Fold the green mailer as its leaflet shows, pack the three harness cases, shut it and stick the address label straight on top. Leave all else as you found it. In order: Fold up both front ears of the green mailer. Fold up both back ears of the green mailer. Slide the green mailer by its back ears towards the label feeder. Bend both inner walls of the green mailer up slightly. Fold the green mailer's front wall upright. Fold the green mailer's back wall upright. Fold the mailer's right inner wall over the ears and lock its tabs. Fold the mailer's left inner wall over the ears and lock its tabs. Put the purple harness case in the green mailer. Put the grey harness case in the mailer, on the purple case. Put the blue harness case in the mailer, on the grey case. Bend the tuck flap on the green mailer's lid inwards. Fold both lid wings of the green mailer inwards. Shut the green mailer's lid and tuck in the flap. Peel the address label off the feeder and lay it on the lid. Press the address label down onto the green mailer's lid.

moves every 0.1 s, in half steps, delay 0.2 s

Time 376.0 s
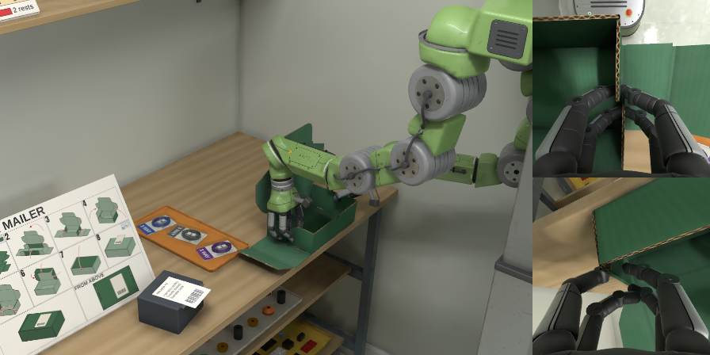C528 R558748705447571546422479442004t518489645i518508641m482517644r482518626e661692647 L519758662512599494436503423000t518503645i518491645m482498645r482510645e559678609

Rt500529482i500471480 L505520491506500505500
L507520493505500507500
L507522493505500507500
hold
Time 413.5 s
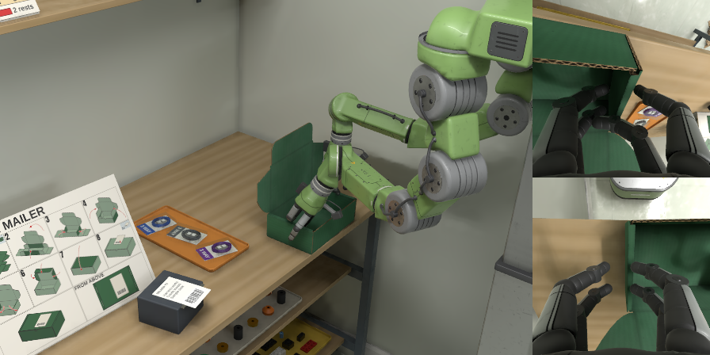C528 R556745710498600499441498419028t519477647i518521645m482520645r482478646e622681669 L521751660454588510456487411033t518525646i518475646m482469647r482470622e583690585

R508518500t500498500i500506504m500507504r500498500 L499494501m500506500r500518513
R508492500i500507504m500508504 L499462501t500506500i500494500m500501500r500572525
R510464501501502496500i500507503m500508503e503498497 L499428499500500497500t500511500i500489500m500494500r500567523
R515444513i500503500m500503500e503494503 L491424486498502493500t500516500i500484500m500486500r500558511
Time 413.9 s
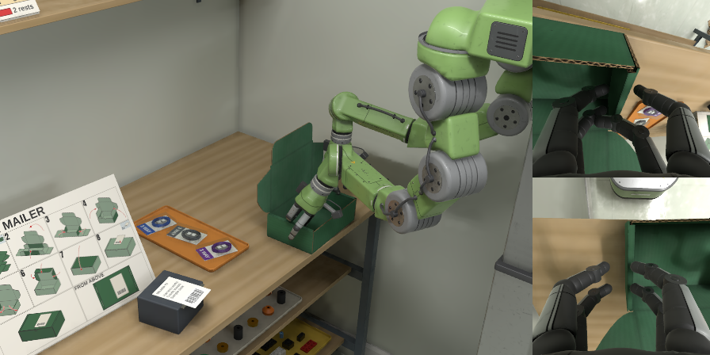C528 R557745711499600499441498419031t519476647i518523647m482523647r482477646e622681670 L521750660454588510456487411033t518525646i518475646m482472647r482478628e583690585

R525448526i500499498m500498498 L482438470495506487500t500517500i500482500m500482500r500530500e490486502
R537464542501502499500i500497498m500497498 L469460453493510478500t500518500i500481500m500481500r500520500
R548478557m500497498 L456478444490512469500t500518500i500481500m500481500r500517500
R553486567500502500500 L449488437488512465500t500518500i500481500m500481499r500517500
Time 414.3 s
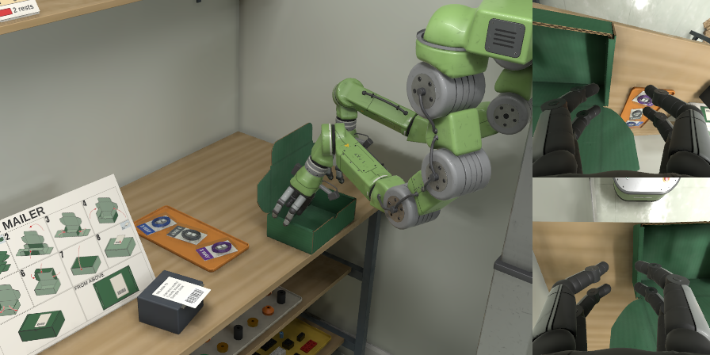C528 R561735715500600500440499420035t519475647i518527648m482527648r482476646e623680670 L518736657461592509452489413069t518543647i518458646m482458647r482544646e582687585

R554490574500504500500 L446494435487512464500t500518500i500482500m500482499r500517500
R556492575 L446496432487514464500i500487500m500487499r500513500
R553492567501502499500 L450494436489514468500t500508500m500493500r500507500
R534494539 L470494459493508480500
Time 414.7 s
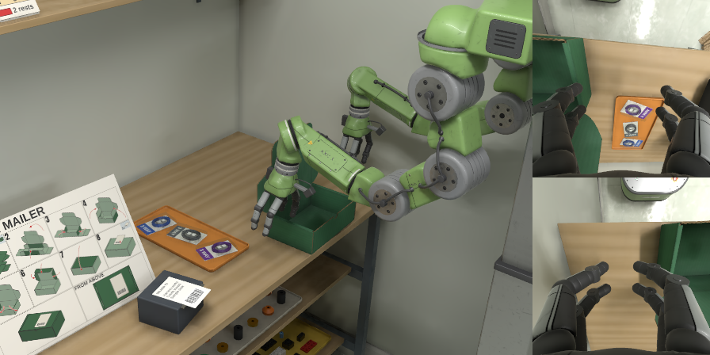C528 R573732731499600499438499422034t519475647i518525647m482524646r482476646e626679675 L508734642487599504442496419116t518567647i518434647m482435647r482566647e574683588

Lt501500500
R506498497 L501498496t500499500
hold
hold
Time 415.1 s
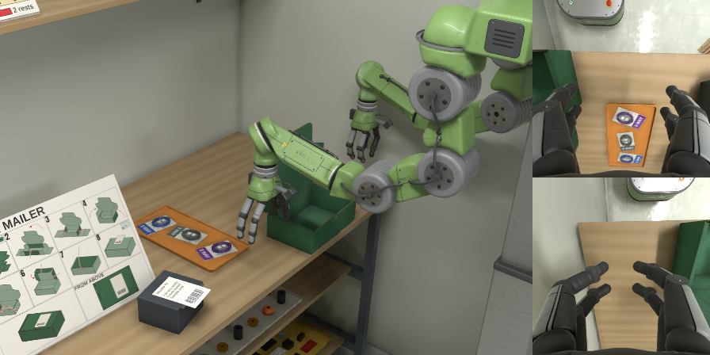C528 R578732738500600500438500422034t519475647i518525647m482524646r482476646e627678679 L502733635500600501437500422125t518571647i518430647m482430647r482570647e565679590

hold
hold
B502501499
B504502497
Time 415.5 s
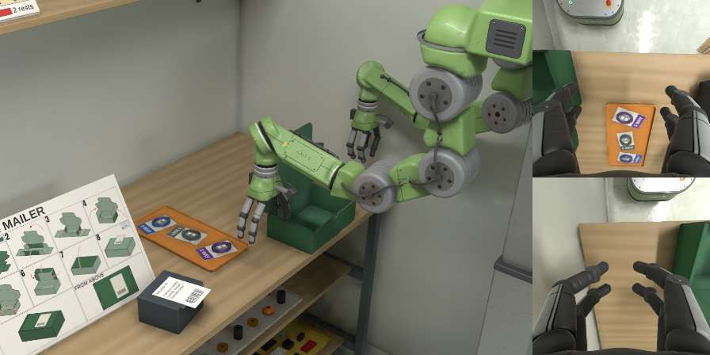C528 R578732738500600500438500422034t519475647i518525647m482524646r482476646e627678679 L502733635500600500437500422125t518571647i518430647m482430647r482570647e565679591

B505503496
L499502499499500499500 B507504496
L501500499 B508504496
L501500499 B508504496
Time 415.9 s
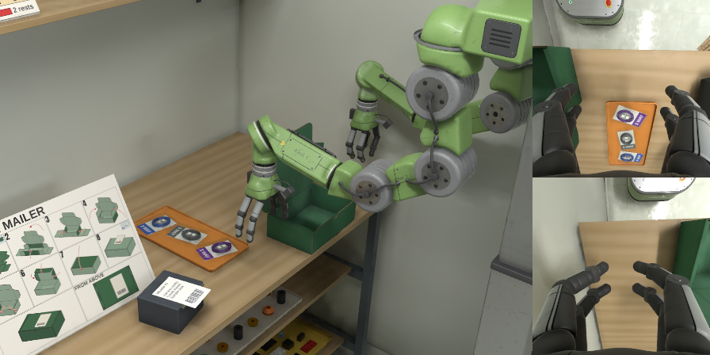C528 R578732739500600500437500422034t519475647i518525647m482524646r482476646e626678679 L501733637500600500437500423125t518571647i518430647m482430647r482570647e564679591

B508505496
B508505495
B507504496
B506503497
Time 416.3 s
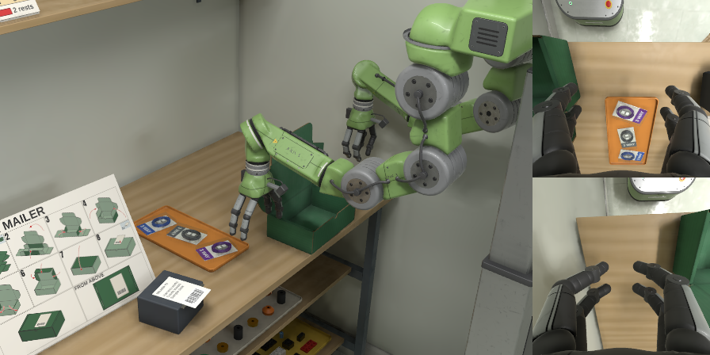C528 R575732740500600500436500423034t519475647i518525647m482524646r482476646e623678680 L497733639500600500436500423125t518571647i518430647m482430647r482570647e559679593

B504502498
hold
hold
hold
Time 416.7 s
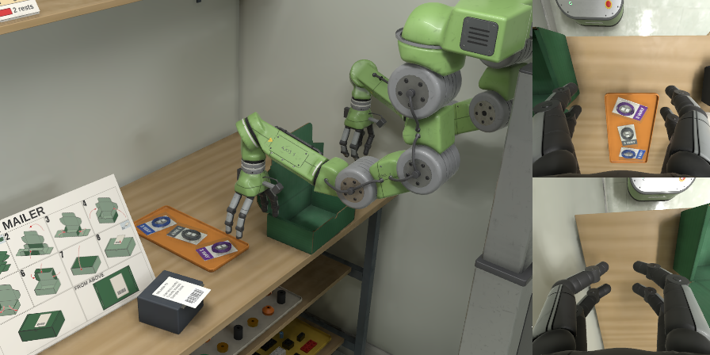C528 R574732741500600500435500424034t519475647i518525647m482524646r482476646e621678681 L495733641500600500435500424125t518571647i518430647m482430647r482570647e556679594

B501500499
hold
B501501499
B502501499
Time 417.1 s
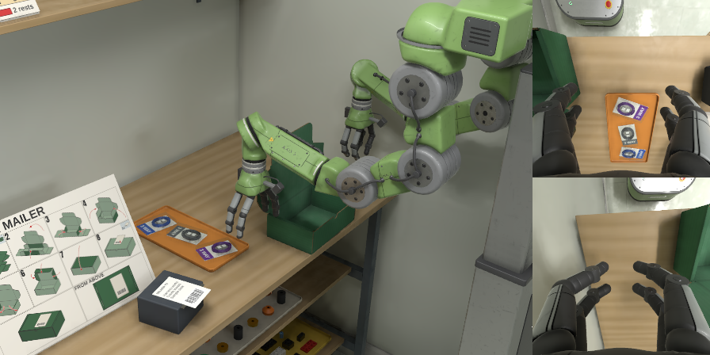C528 R574731741500600500435500424034t519475647i518525647m482524646r482476646e621678681 L495733641500600500435500424125t518571647i518430647m482430647r482570647e556679595

hold
B502501499
B503502499
B503502498
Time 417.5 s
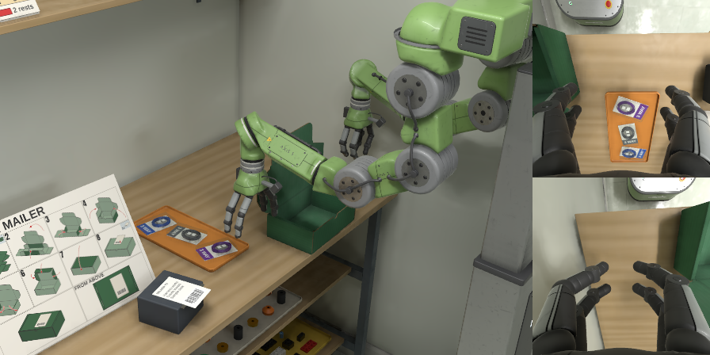C528 R574732742500600500435500424034t519475647i518525647m482524646r482476646e621678681 L494733642500600500435500424125t518571647i518430647m482430647r482570647e555679595

B503502498
B503502498
B504502498
B504502498
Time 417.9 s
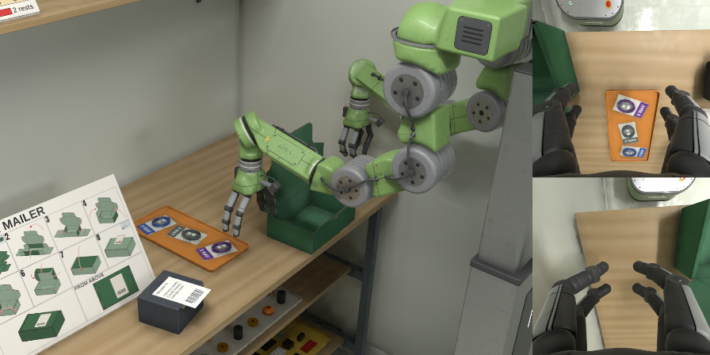C528 R573732742500600500435500424034t519475647i518525647m482524646r482476646e620678681 L493733643500600500434500425125t518571647i518430647m482430647r482570647e554679596

B504502498
B504502498
B504502498
B504502497
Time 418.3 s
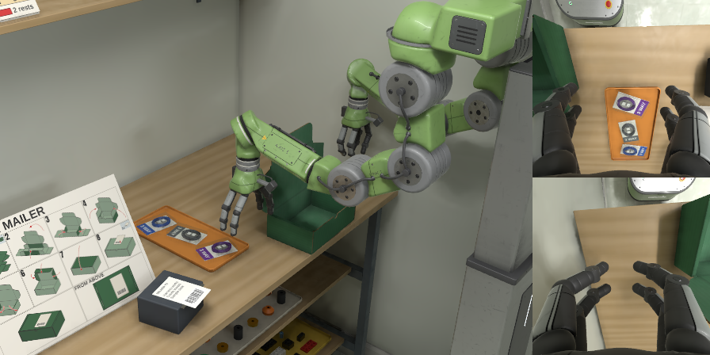C528 R572732743500600500434500425034t519475647i518525647m482524646r482476646e618678682 L491733644500600500434500425125t518571647i518430647m482430647r482570647e552679596

B504502497
B505503497
B505503498
B505502498
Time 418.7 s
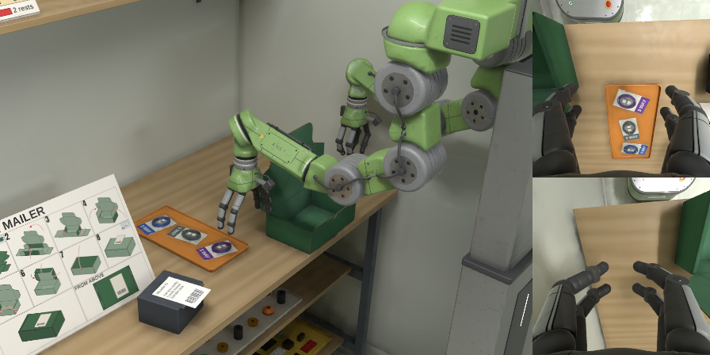C528 R571732744500600500433500425034t519475647i518525647m482524646r482476646e617678682 L490733646500600500433500425125t518571647i518430647m482430647r482570647e550679598

B505502497
B505503497
B504503497
B504502497
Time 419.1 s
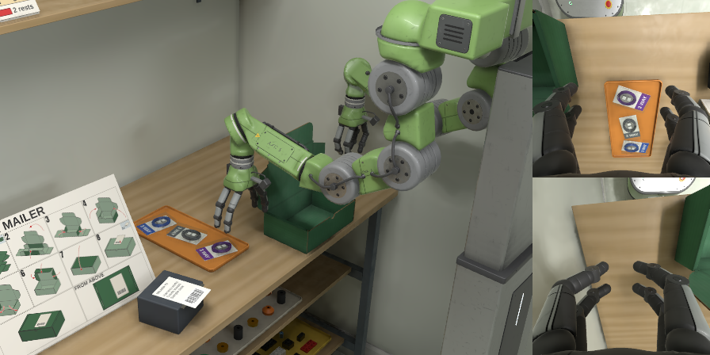C528 R570732745500600500433500426034t519475647i518525647m482524646r482476646e615678683 L488733647500600500433500426125t518571647i518430647m482430647r482570647e547679599

B505502498
B505503498
B504503497
B504502497
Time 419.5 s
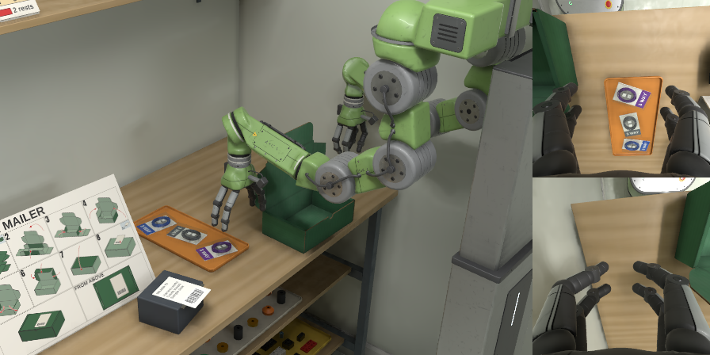C528 R569731746500600500432500426034t519475647i518525647m482524646r482476646e613678683 L486733649500600500432500427125t518571647i518430647m482430647r482570647e545679600

B504502498
B504502498
B504502498
B504502498
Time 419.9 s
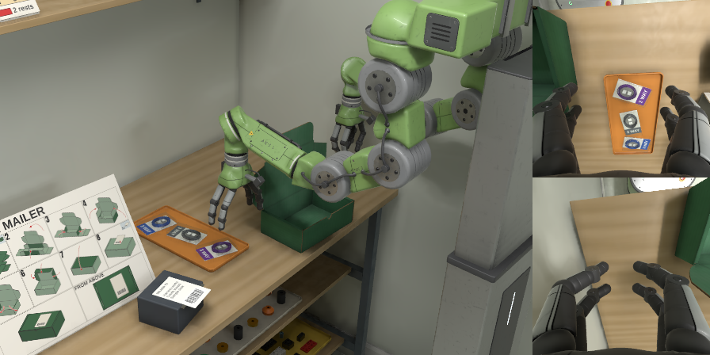C528 R568732747500600500432500427034t519475647i518525647m482524646r482476646e612678684 L484733650500600500432500427125t518571647i518430647m482430647r482570647e543679601

B503502498
B503502498
B503502498
B503502498
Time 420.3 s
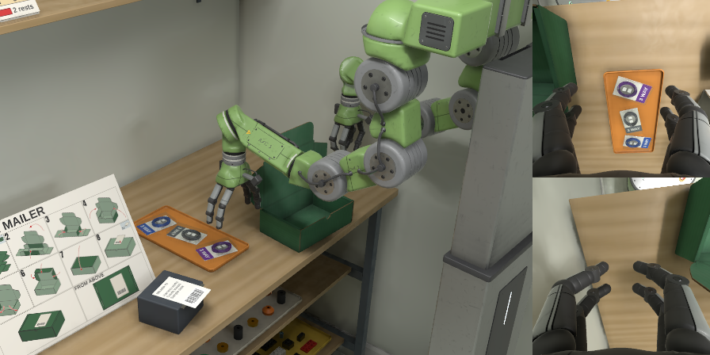C528 R567732748500600500431500427034t519475647i518525647m482524646r482476646e611678684 L482733652500600500431500428125t518571647i518430647m482430647r482570647e541679602

B503501499
hold
B502501499
hold
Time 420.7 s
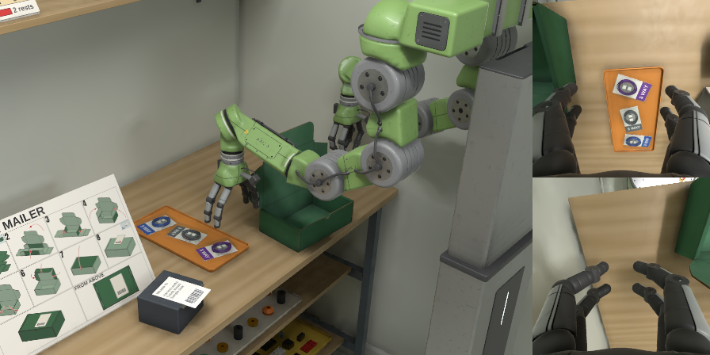C528 R566732748500600500431500428034t519475647i518525647m482524646r482476646e610678685 L481733652500600500431500428125t518571647i518430647m482430647r482570647e540679602

B501501499
hold
B501500499
hold
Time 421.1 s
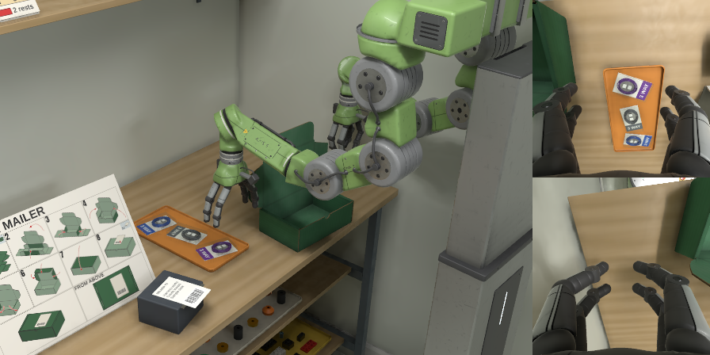C528 R566732748500600500431500428034t519475647i518525647m482524646r482476646e609678685 L481733653500600500431500428125t518571647i518430647m482430647r482570647e539679603

B503502499
B507504497
B509505495
hold
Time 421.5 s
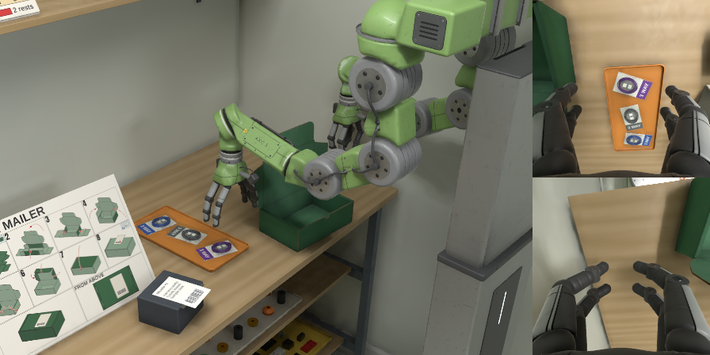C528 R566731749500600500431500428034t519475647i518525647m482524646r482476646e609678685 L480733654500600500430500428125t518571647i518430647m482430647r482570647e538679603

hold
hold
hold
hold
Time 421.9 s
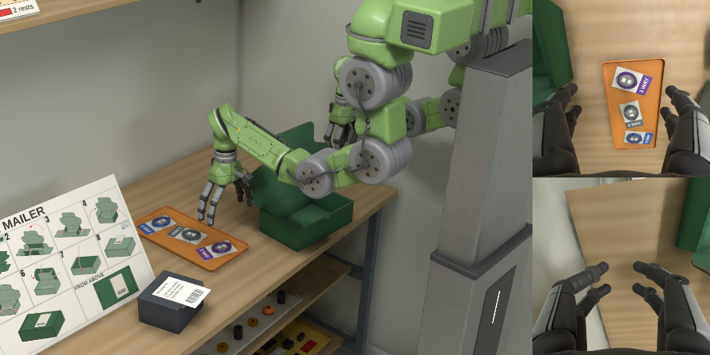C528 R563732750501600500430500429034t519475647i518525647m482524646r482476646e607678686 L477734655501600499430500429125t518571647i518430647m482430647r482570647e536679605

hold
hold
hold
hold
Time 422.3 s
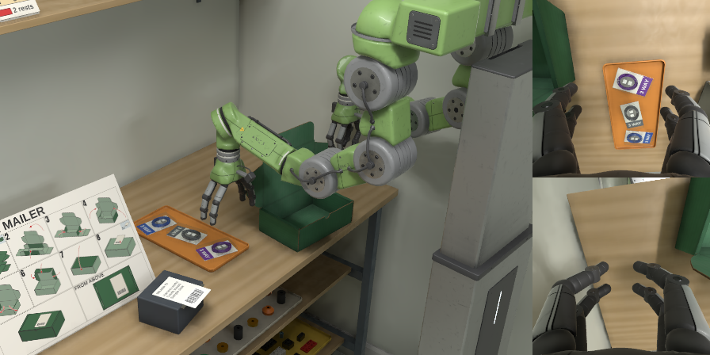C528 R565731750500600500430500429034t519475647i518525647m482524646r482476646e607678686 L479733655500600500430500429125t518571647i518430647m482430647r482570647e536679604

R502498497
L500500497502502501500
L480512490503516502500
L459526485506528505500
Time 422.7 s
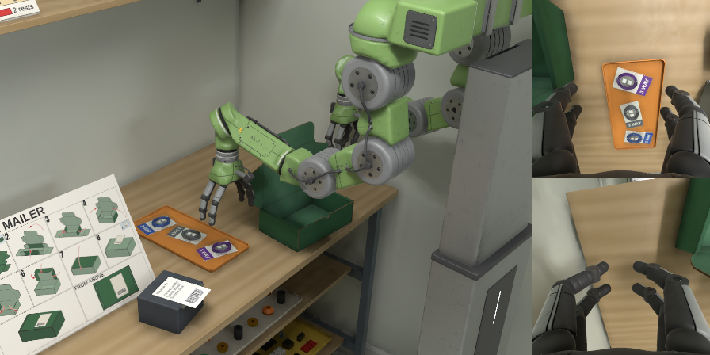C528 R564732750500600500430500429034t519475647i518525647m482524646r482476646e607678686 L478733655500600500430500429125t518571647i518430647m482430647r482570647e536679604

L459536495508532506500
L472540507506528505500
R501498498 L485530506504520505500
L495516504504512505500
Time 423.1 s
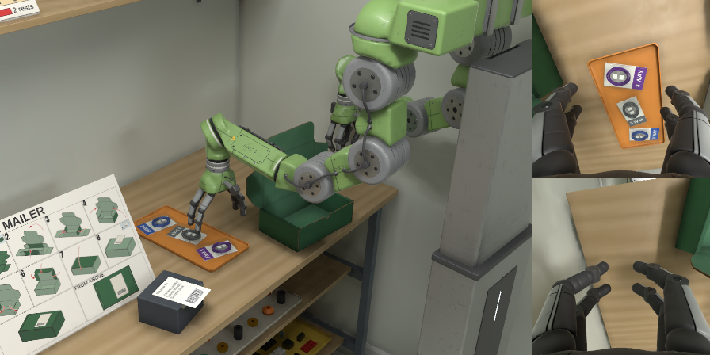C528 R564732750500600500430500429034t519475647i518525647m482524646r482476646e607678686 L471740654498600504417501444125t518571647i518430647m482430647r482570647e533681604

L499504502
hold
hold
hold
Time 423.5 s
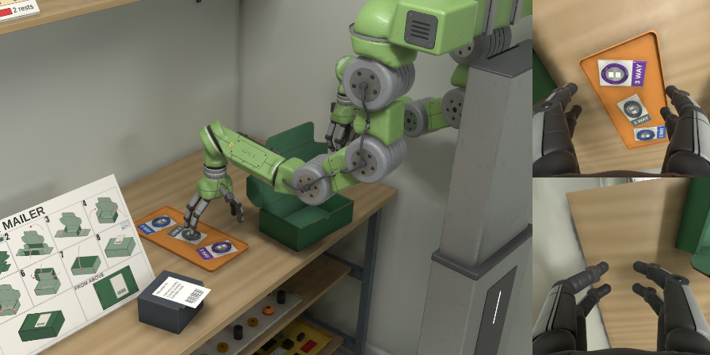C528 R564732750500600500430500429034t519475647i518525647m482524646r482476646e607678686 L469743655496600506413500451125t518571647i518430647m482430647r482570647e533683604

hold
hold
L502498497
L504496495
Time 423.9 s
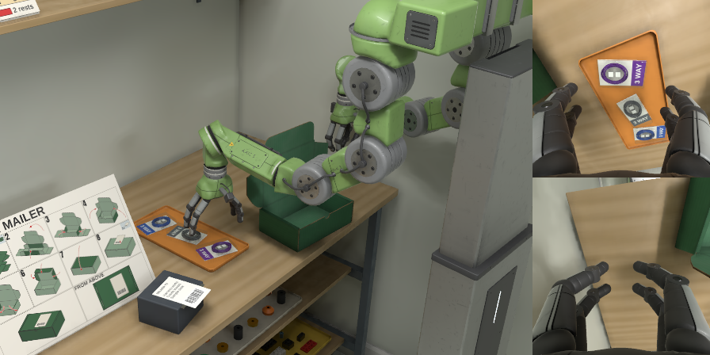C528 R564732750500600500430500429034t519475647i518525647m482524646r482476646e607678686 L469743655496600506413500451125t518571647i518430647m482430647r482570647e533683604

hold
hold
hold
L503528500
L503556500
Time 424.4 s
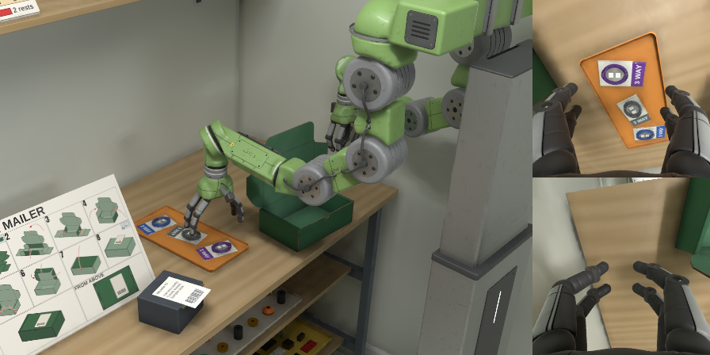C528 R564732750500600500430500429034t519475647i518525647m482524646r482476646e607678686 L469743655496600506413500451125t518571647i518430647m482430647r482570647e533683604

L503560500
L503550500500500500500
L502542501
L500534500
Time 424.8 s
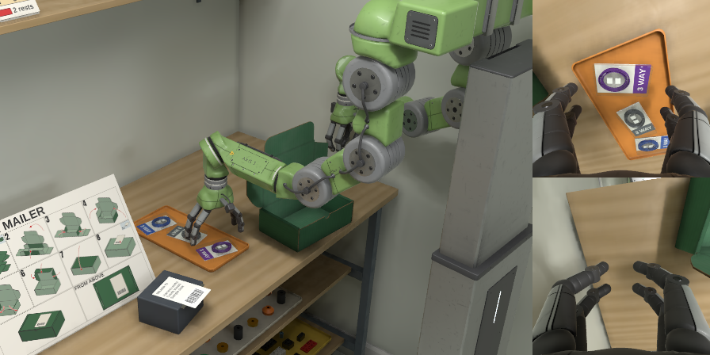C528 R564732750500600500430500429034t519475647i518525647m482524646r482476646e607678686 L469752655497600506413500451125t518571647i518430647m482430647r482570647e533685604

L500518500
hold
hold
Lt500497500i500503500m500502500r500498500
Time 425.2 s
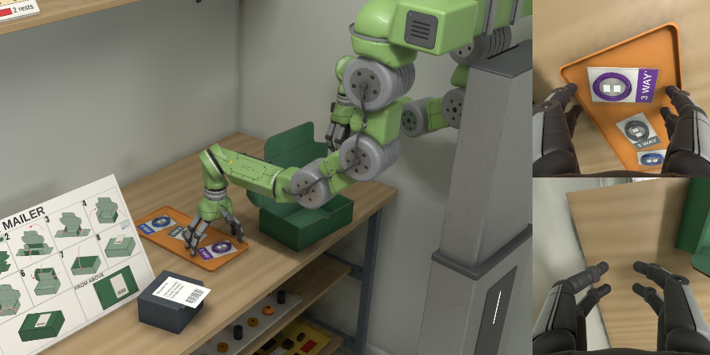C528 R564732750500600500430500429034t519475647i518525647m482524646r482476646e607678686 L469760656497600506413500451125t518570647i518429646m482430647r482570647e532686605

Lt500492500i500509500m500508500r500492500
Lt500488500i500513500m500511500r500489500
Lt500490500i500514501m500511500r500489500
Lt500493500i500513501m500502500r500489500
Lt500495500i500505500m500497500r500490500
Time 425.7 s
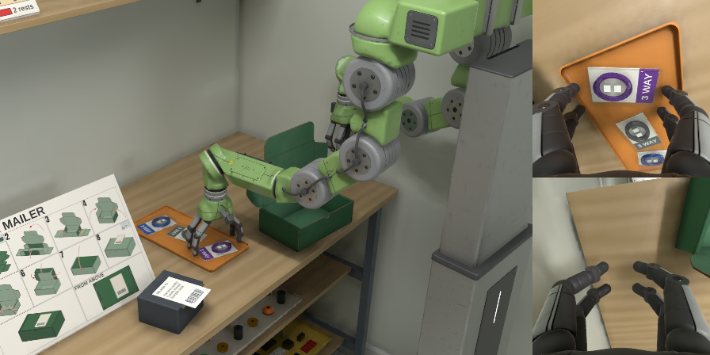C528 R564732750500600500430500429034t519475647i518525647m482524646r482476646e607678686 L469760656497600506413500451110t518563647i518436646m482437647r482563647e532686605

Lt500501500i500499500r500496500
Lt500508500i500499500r500496500
Lt500498501i500512501m500513501r500492500
Lt500486501i500524500m500525501r500480499
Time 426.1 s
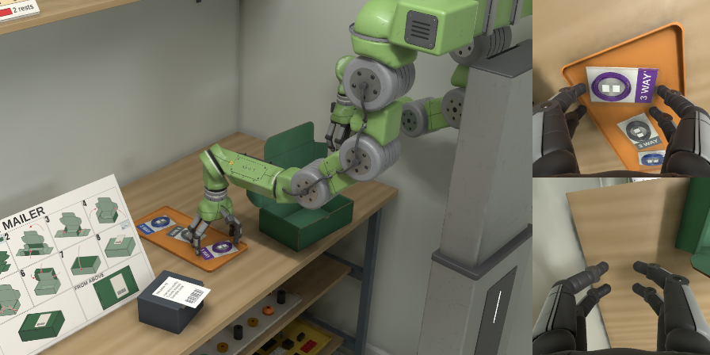C528 R564732750500600500430500429034t519475647i518525647m482524646r482476646e607678686 L469760656497600506413500451098t518557647i518443646m482438647r482552647e532686605

Lt500477500i500532498m500533500r500473497
Lt500478500m500523499
Lt500473499i500531496r500484497
Lt500476500i500528497m500512499r500495499
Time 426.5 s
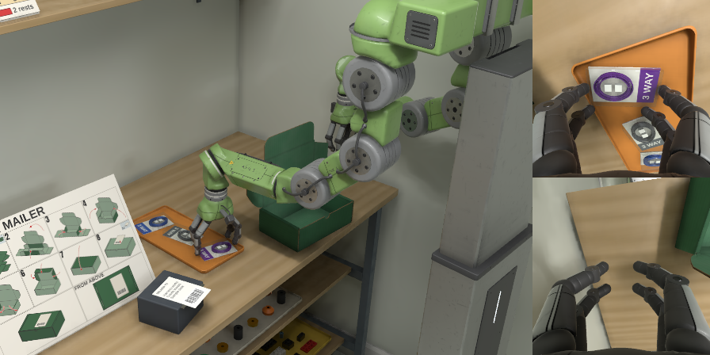C528 R564732750500600500430500429034t519475647i518525647m482524646r482476646e607678686 L469760656497600506413500451094t518559647i518449647m482453648r482535646e532686605

Lt500481500i500520498m500505499r500505501
Lt500485501i500515500m500500499r500512503
Lt500487501i500512500m500497499r500515503
L502496497t500490501i500509500m500495499r500514501
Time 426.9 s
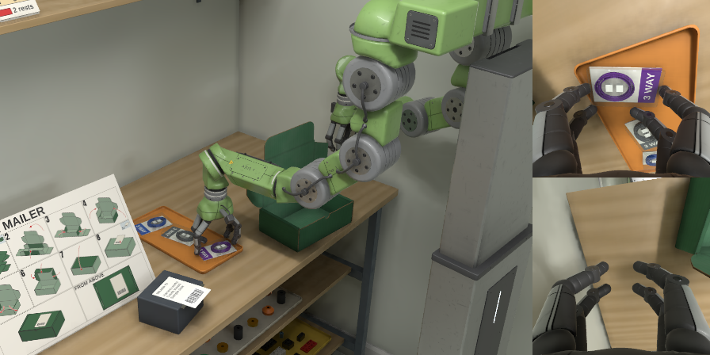C528 R564732750500600500430500429034t519475647i518525647m482524646r482476646e607678686 L469760656497600506413500451094t518560646i518450647m482454648r482522644e532686605

L504468495t500492501i500507500m500495499r500510500
L505436494t500493501i500507500m500498500r500507500
L510418487498496499500t500494501i500507500r500505500
L519412481497492498500t500495501i500507501m500499501
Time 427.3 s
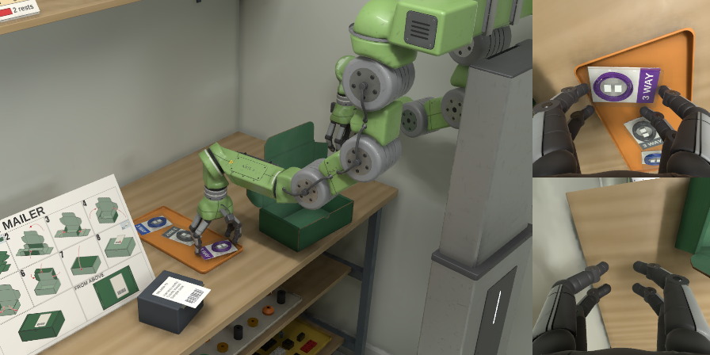C528 R564732750500600500430500429034t519475647i518525647m482524646r482476646e607678686 L469757655497600506413500451096t518559646i518447646m482450647r482539646e533686604

L537422477495488496500i500506501m500499500r500503500
L555440476494484495500i500508501m500501500r500501500
L573462489494482495500t500491501i500514500m500506500r500495500
L584480510496484495500t500486500i500521499m500513500r500488499
